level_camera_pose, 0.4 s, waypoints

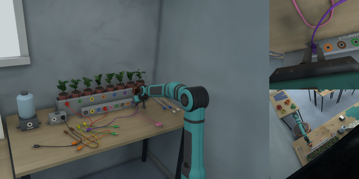R 57 860 1690, -32 75 57, -87 0 -49, 16. Camera 910, 2 40 92, 100 -5 0
R514715673468575557413500451016

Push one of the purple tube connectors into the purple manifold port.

R511715678468574559413500451000
